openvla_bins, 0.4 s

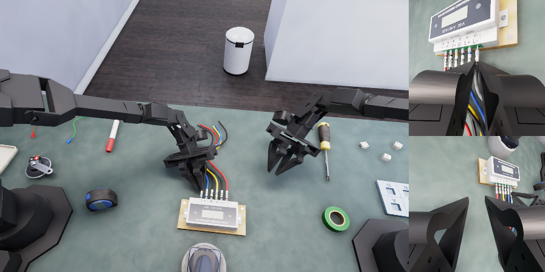R 182 86 597, -48 83 28, -86 -37 -35, 24. L -10 140 640, 33 91 23, -87 21 44, 4. Camera 627, 1 -60 -80

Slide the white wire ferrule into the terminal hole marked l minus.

128 128 128 128 128 128 93 127 132 125 127 128 127 0
